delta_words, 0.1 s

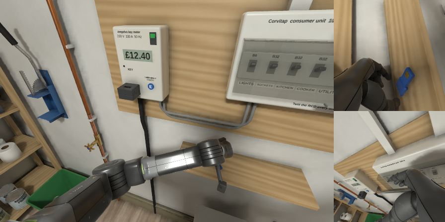R 291 -32 183, -88 38 29, 35 10 93, 96, tips 15 -12 123, 21 106 124, 4 106 125, -13 107 122, -28 104 102. L 196 497 442, -16 77 62, -97 0 -24, 28, tips 15 -17 124, 15 -76 125, 6 -43 73, -10 -40 66, -22 -39 59. Camera 532, -1 53 85, 100 1 0

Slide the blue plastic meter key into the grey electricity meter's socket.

R right 0 tipaway 0 L left 1 down 6 away 2 open 2t500501500i500498500m500500500r500500501l500500500
